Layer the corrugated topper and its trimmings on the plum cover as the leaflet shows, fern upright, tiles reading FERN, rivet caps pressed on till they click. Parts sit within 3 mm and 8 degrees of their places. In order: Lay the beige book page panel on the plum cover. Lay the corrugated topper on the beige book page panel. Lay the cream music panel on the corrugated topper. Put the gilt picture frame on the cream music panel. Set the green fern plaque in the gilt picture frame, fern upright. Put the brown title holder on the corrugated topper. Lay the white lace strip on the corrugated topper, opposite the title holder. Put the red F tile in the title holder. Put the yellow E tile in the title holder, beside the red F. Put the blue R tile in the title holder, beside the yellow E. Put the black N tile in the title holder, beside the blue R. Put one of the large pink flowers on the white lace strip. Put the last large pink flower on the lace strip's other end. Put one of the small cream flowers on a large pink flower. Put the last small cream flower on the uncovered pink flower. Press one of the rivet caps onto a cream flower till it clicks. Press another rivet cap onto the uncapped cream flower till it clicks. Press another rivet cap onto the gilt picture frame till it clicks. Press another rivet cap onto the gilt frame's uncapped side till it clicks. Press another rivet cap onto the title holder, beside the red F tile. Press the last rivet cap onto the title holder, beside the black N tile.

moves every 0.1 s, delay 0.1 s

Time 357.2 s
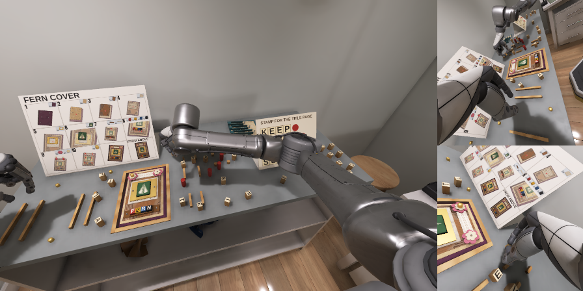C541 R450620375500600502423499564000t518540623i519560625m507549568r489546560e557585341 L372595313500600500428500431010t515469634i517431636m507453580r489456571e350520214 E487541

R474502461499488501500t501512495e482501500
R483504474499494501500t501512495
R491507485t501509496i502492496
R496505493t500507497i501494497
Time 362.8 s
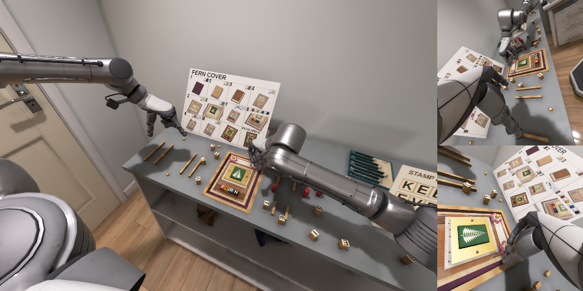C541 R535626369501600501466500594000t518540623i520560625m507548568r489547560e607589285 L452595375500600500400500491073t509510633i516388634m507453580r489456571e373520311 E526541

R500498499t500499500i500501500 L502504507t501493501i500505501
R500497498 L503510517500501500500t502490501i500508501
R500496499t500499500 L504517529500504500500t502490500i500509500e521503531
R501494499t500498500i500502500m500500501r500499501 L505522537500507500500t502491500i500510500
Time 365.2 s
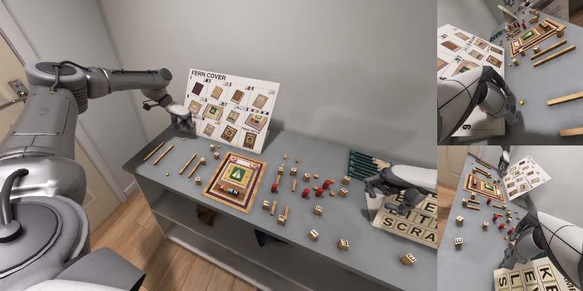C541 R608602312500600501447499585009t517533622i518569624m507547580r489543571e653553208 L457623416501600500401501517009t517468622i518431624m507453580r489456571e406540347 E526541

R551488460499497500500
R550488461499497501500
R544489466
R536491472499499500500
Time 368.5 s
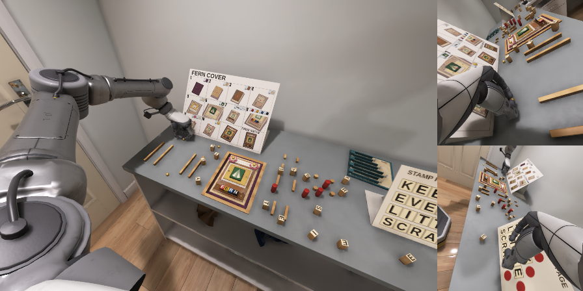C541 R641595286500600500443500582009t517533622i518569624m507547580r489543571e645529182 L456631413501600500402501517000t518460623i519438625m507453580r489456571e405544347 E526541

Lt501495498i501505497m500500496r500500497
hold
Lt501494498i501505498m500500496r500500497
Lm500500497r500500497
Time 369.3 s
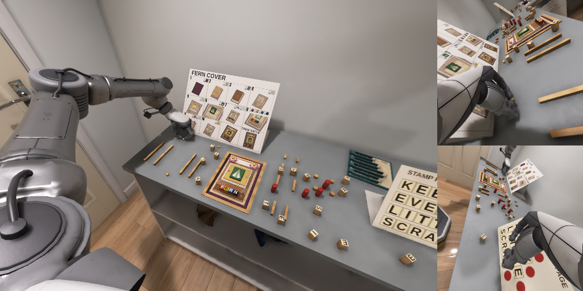C541 R641595286500600500443500582009t517533622i518569624m507547580r489543571e645529182 L456630413501600500402501517000t518459623i519439624m507453572r489456565e405544347 E526541

L499490499
L500488499e502493500
L500489499r500499499e503493501
L500493499
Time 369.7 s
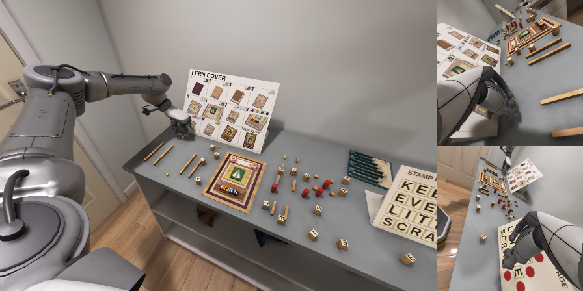C541 R641595286500600500443500582009t517533622i518569624m507547580r489543571e645529182 L456626413501600500402501517000t518459623i519439624m507452570r489455562e404542347 E526541

hold
hold
hold
L506491493t501492497i501508496
L514484485t501490496i501510495m500500499r500499499
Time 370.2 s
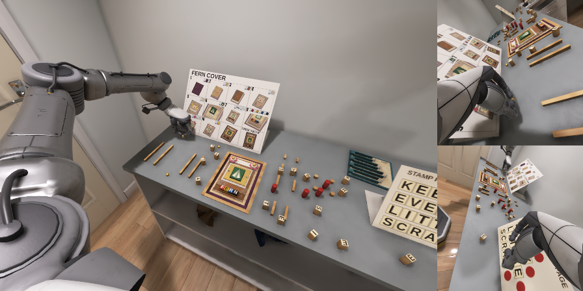C541 R641595286500600500443500582009t517533622i518569624m507547580r489543571e645529182 L456625413501600500402501517000t518459623i519439624m507452570r489455562e404541347 E526541

L526485473500502500500t501489496m500499498
L538492461500505500500t501489496e497486496
L545496455500507500500t501490496e502487499
L548498452500509499500t501489496e506491502
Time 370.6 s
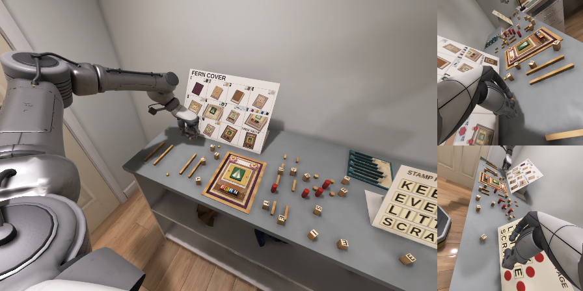C541 R641595286500600500443500582009t517533622i518569624m507547580r489543571e646529182 L469621401500600500402500522000t518459623i519439624m507451568r489454561e401535344 E526541

L549499451500509499500e510492504
L549499450500509499500e514495507
L548499450499509499500e519494509
L547500452499508499500
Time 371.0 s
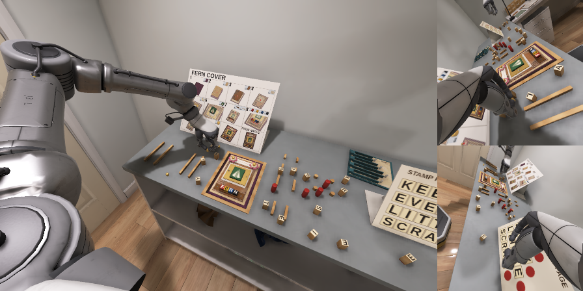C541 R641595286500600500443500582009t517533622i518569624m507547580r489543571e645529182 L489620381501600500406501534000t518459623i519439624m507451568r489454561e404530345 E526541

L542501458500506499500
L535502464500504499500
L522504476t501489495e518497507
L511506486
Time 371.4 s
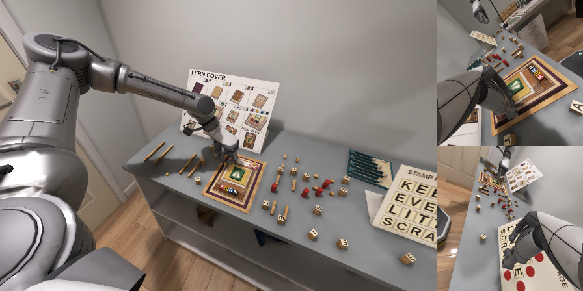C541 R641595286500600500443500582009t517533622i518569624m507547580r489543571e645529182 L507621364501600500409501542000t518459623i519439624m507451568r489454561e414527350 E526541

L504505494t501490496r500500499
L501503497500501500500t500493497i501506497m500500499
L500501499t500495498i501505498m500501500r499500500
Lt500495498m500501501r500500501
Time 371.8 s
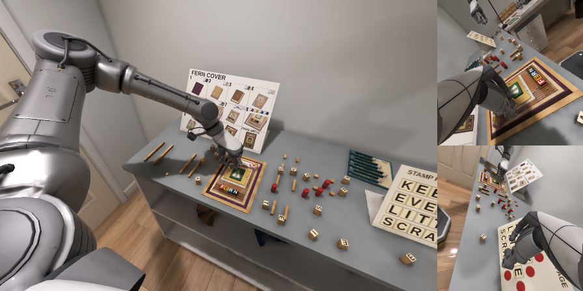C541 R641595286500600500443500582009t517533622i518569624m507547580r489543571e645529182 L508623362501600500409501542000t518459623i519439624m507451568r489454560e416527350 E526541

Lt500495498m500500502r500501502
Lt500495498m500500502
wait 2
L498502500
L497505500500499500500
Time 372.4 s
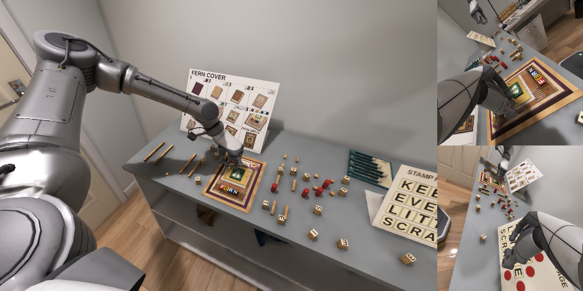C541 R641595286500600500443500582009t517533622i518569624m507547580r489543571e645529182 L508623362501600500409501542000t518459623i519439624m507452570r489455562e416527350 E526541

L498506500
L499504499
L499503499
L499503499
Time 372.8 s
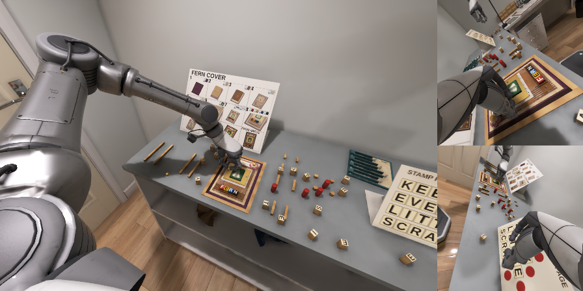C541 R641595286500600500443500582009t517533622i518569624m507547580r489543571e645529182 L508625363501600500409501541000t518459623i519439624m507452570r489455562e416529351 E526541

L499504499
L499504500
L499505499t500494498
L499506499t500493497i501506497
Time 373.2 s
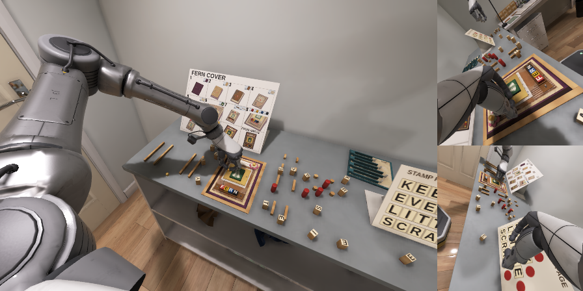C541 R641595286500600500443500582009t517533622i518569624m507547580r489543571e645529183 L508627363501600500409501541000t518459623i519439624m507452570r489455562e416529351 E526541

Lt500492497i501507497m500500499r500499499
Lt500491497i501508497m500499498
L499502500t501490497
L499500500t501488496i502509496r500500499
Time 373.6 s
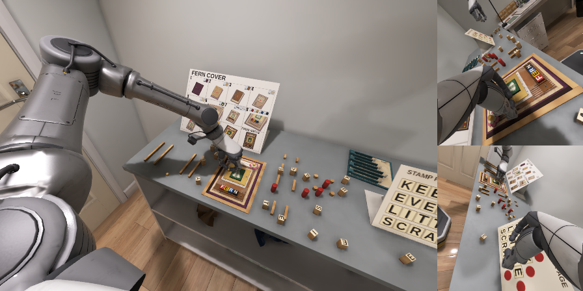C541 R641595287500600500443500582009t517533622i518569624m507547580r489543571e645529183 L508627363501600500409501541000t518460622i519439623m507452569r489454561e417530352 E526541

Lt501488496
Lt501489496
Lt500489496
Lt500489496
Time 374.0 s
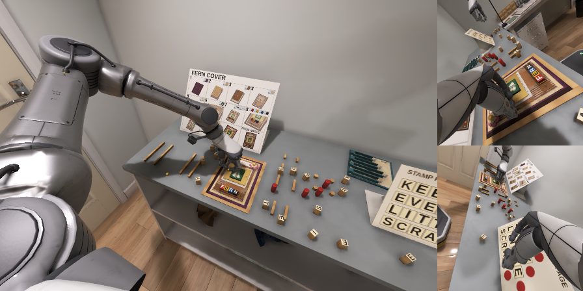C541 R641595286500600500443500582009t517533622i518569624m507547580r489543571e645529183 L508627363501600500409501541000t518459623i520439624m507451568r489454560e417530351 E526541

Lt501492497i501507497
L499500499t500497499i500503499
L499499499t500501500i500499500
hold
L499498499t500501500i500498500
L499496499t500502500
L499494500t499504500i499497500m500501502r500501502
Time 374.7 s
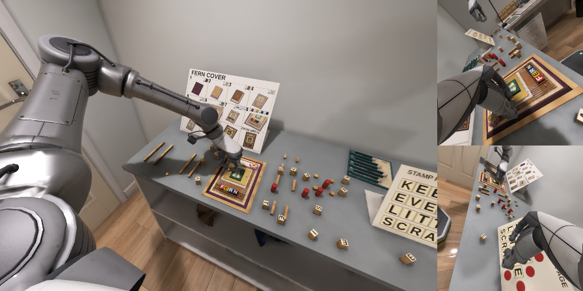C541 R641595286500600500443500582009t517533622i518569624m507547580r489543571e645529182 L508626362501600500409501541000t518461623i520437624m507451568r489454560e416529351 E526541

L499491500t499506500i499494500m500501506r500501505
L499488501t499505500m500502508r500501506
L497485507m500501508r500501506
L495485518m499500506r500501505e500499500
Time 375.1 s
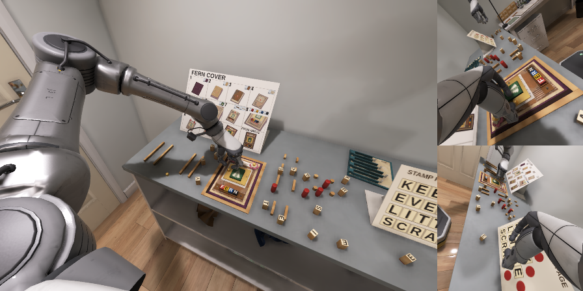C541 R641595286500600500443500582009t517533622i518569624m507547580r489543571e645529182 L508623363501600500409501541008t517466623i518432624m507453575r489455566e415528350 E526541

L492490535t500501500r500501504e504506503
L489496549e506514505
L487499557m500500501e511520508
L487500559r500500501e517519509
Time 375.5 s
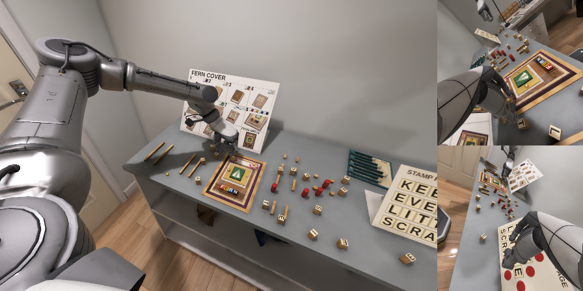C541 R641595286500600500443500582009t517533622i518569624m507547580r489543571e645529182 L504619382501600499409501542009t517468623i519431624m506453580r489456571e416532352 E526541

L488501553
L490503542
L493506527
L496508514
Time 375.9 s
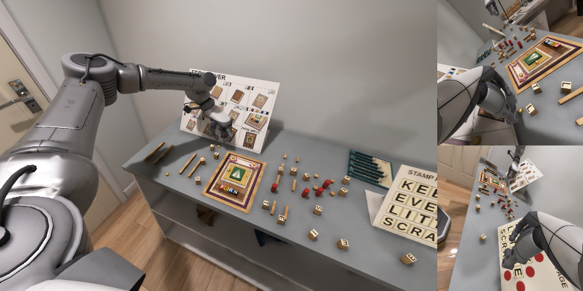C541 R641595286500600500443500582009t517533622i518569624m507547580r489543571e645529182 L500620400502600499409502542009t517468623i519431624m507453580r489456571e422538354 E526541

L498506506
L499503502
hold
hold
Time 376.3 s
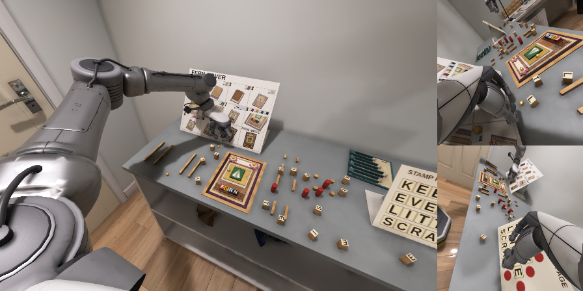C541 R641595286500600500443500582009t517533622i518569624m507547580r489543571e645529182 L499623402501600499409501542009t517468623i519431624m507453580r489456571e424541355 E526541

hold
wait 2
L496509496500501500500
L494518493
L495519494e502508501
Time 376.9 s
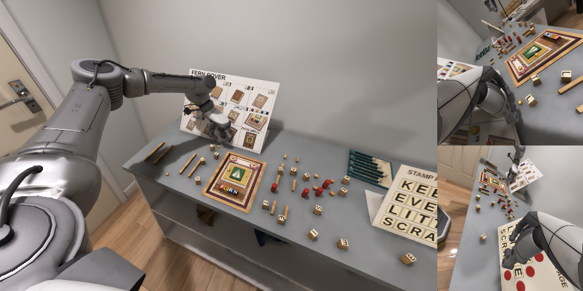C541 R641595286500600500443500582009t517533622i518569624m507547580r489543571e645529182 L498626401501600500409501542009t517468623i519431624m507453580r489456571e423543355 E526541

L497513496
L499507498
hold
L499500499
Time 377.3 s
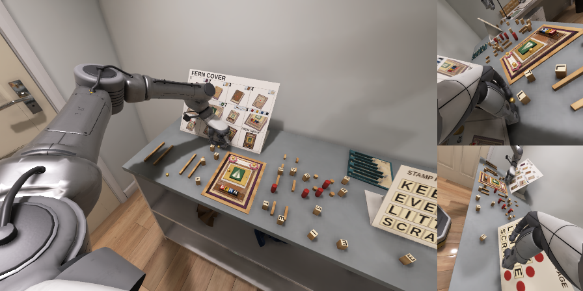C541 R641595286500600500443500582009t517533622i518569624m507547580r489543571e645529182 L498631400501600500409501542009t517468623i519431624m507453580r489456571e424544355 E526541

Lt501497500i500502500
Lt501494500i500505500
Li500505500
Lt501494500i500506500
Lt501494500i501506500
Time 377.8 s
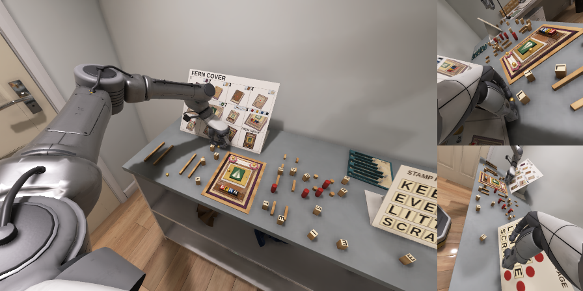C541 R641595286500600500443500582009t517533622i518569624m507547580r489543571e645529182 L498631400501600500409501542002t518462623i519435624m507453580r489456571e424544355 E526541

Lt501494500i501506500
Lt500499499i500502499
Lt500496498i500504497m500500499r500500499
Lt501494497i501506496m500500496r500500497
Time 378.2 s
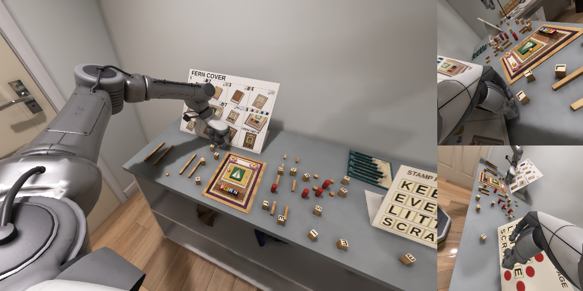C541 R641595286500600500443500582009t517533622i518569624m507547580r489543571e645529182 L498631400501600500409501542000t518459623i519438625m507453580r489456571e424544355 E526541

Lt501494498i501505498
Lm500500497r500500497
L499498499m500500497r500500497
L499496499m500500497r500500497
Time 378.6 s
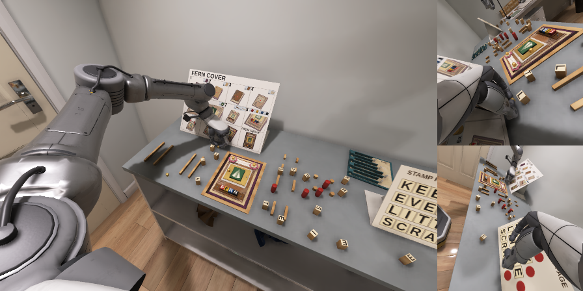C541 R641595286500600500443500582009t517533622i518569624m507547580r489543571e645529182 L498631400501600500409501542000t518459623i519439624m507453576r489456568e424544355 E526541

L500493499
L500491499m500500497r500499497
L499488500
L499487500
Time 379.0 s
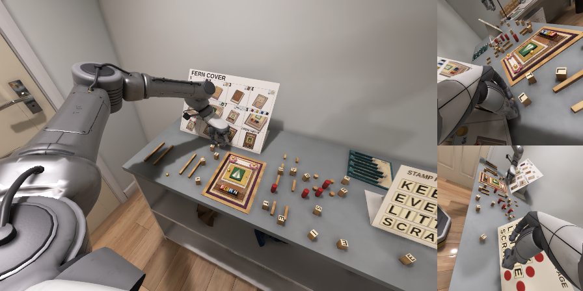C541 R641595286500600500443500582009t517533622i518569624m507547580r489543571e645529182 L498628400501600500409501542000t518459623i519439624m507453572r489456564e423543355 E526541

L499491500m500499498r500499498
L499497499
hold
hold
L503491493t501491496i501508496
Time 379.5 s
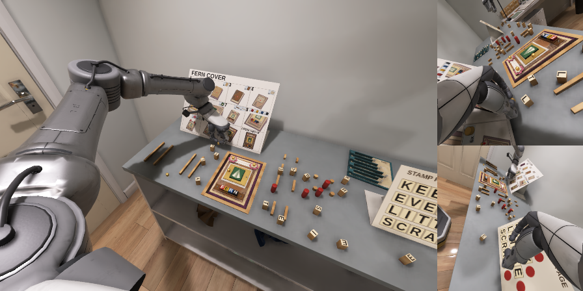C541 R641595286500600500443500582009t517533622i518569624m507547580r489543571e645529182 L498625400501600500409501542000t518459623i519439624m507452570r489454562e423542355 E526541

L508484485t501489496i501510495m500500499
L516485470t501489496i502510495r500499499e498483498
L523492457t501489496e498483497
L528497448t501490496m500499499e502483498
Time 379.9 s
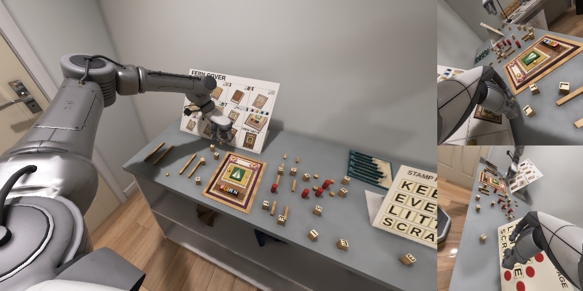C541 R641595286500600500443500582009t517533622i518569624m507547580r489543571e645529182 L502621394501600500409501542000t518459623i519439624m507452569r489454561e421537354 E526541

L530498445t502489495
L530499445
L530499446e516486502
L526500452e519484502
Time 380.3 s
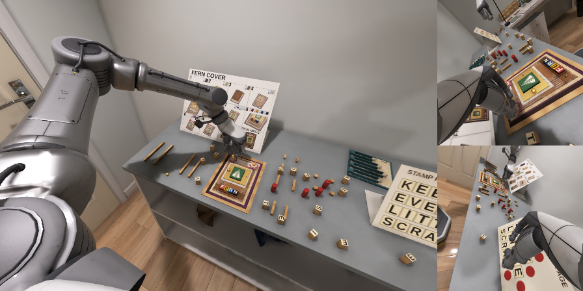C541 R641595286500600500443500582009t517533622i518569624m507547580r489543571e645529182 L514620373500600500409500542000t518459623i519438624m507451568r489453561e422529353 E526541

L521502461500500499500e520487502
L513505475e515494502
L506507485t501490496i501509496
L502505493t501494497i501506497r500500499
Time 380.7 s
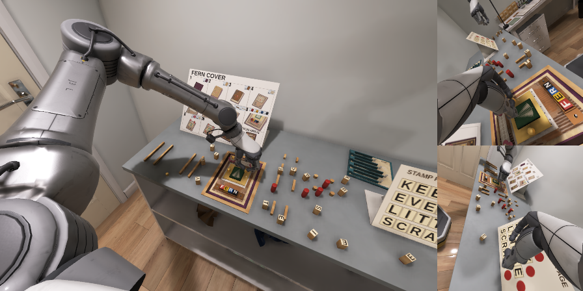C541 R641595286500600500443500582009t517533622i518569624m507547580r489543571e645529183 L524622356501600500409500542000t518459623i519438624m507451568r489453561e431523354 E526541

L500503497t501495498i501505498m500501501r500501500
Lr500501501
Lm500501502
Lr500500502
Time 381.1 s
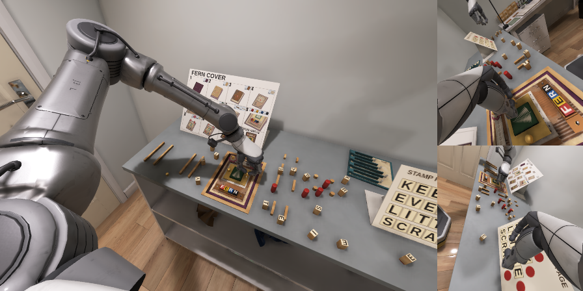C541 R641595286500600500443500582009t517533622i518569624m507547580r489543571e645529182 L525623355501600500409501542000t518459623i519438624m507452569r489454561e431523354 E526541

hold
hold
L498502500
L497505500
L498505500
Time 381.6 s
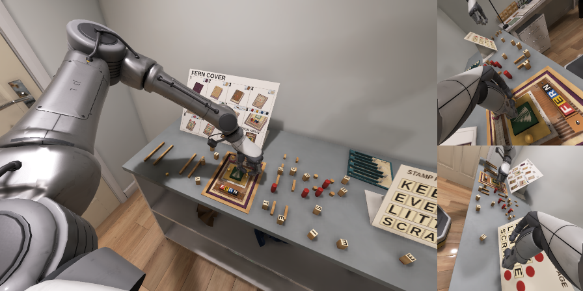C541 R641595286500600500443500582009t517533622i518569624m507547580r489543571e645529182 L524624355501600500409501542000t518459623i519438624m507452570r489454563e431524354 E526541

L499504500
L499503499
L498504499
L498504499
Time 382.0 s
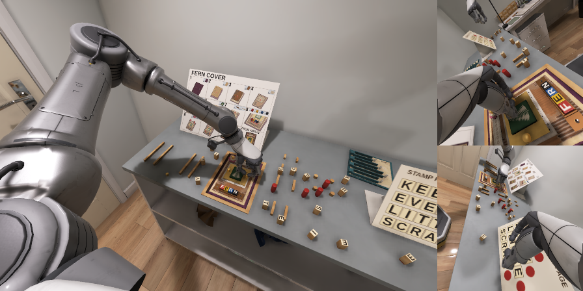C541 R641595286500600500443500582009t517533622i518569624m507547580r489543571e645529182 L524626355501600500409501542000t518459623i519438624m507452570r489454563e432525355 E526541

L499504500
L499505500t501494498
L499506499t501493497i500506497r500500499
Lt502491497i501507497m500499499
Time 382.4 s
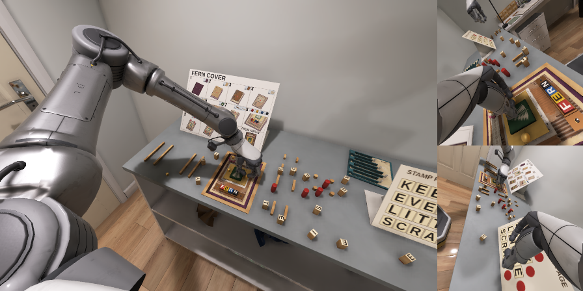C541 R641595286500600500443500582009t517533622i518569624m507547580r489543571e645529183 L524627355501600500409501542000t518459622i519439624m507452570r489454563e432526355 E526541

Li501508497m500499498r500499498
L499502500t502489497
L498500500t502488496i502509496
hold
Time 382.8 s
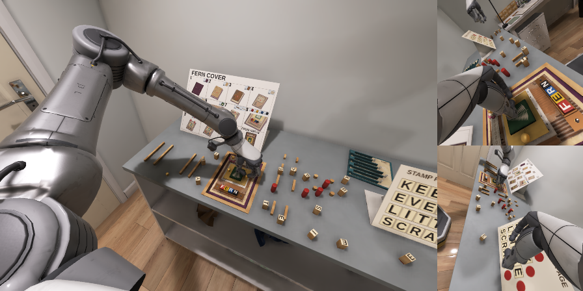C541 R641595287500600500443500582009t517533622i518569624m507547580r489543571e645529183 L524627355501600500409501542000t518459622i519439624m507451568r489453561e432526355 E526541

L499500499i502510495
L499500499
hold
Lt501492497i501508497
Lt500497499i500503499
L499499499t500501500i500499500
L499498500
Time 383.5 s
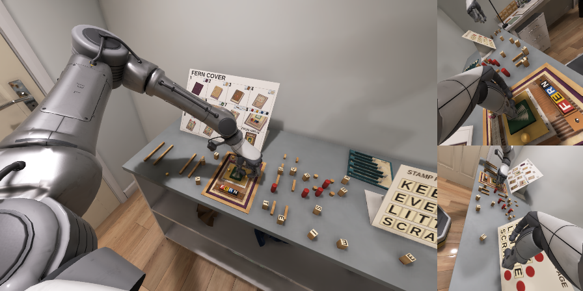C541 R641595286500600500443500582009t517533622i518569624m507547580r489543571e645529182 L524627355501600500409501542000t518459623i519439624m507451568r489453561e432526355 E526541

L499498500t500501500i500498500
L499496500t500502500
L498494499t499504500i499497500m500501503r500501503
L498491499t499506500i499494500m500502507r500502506e500495499
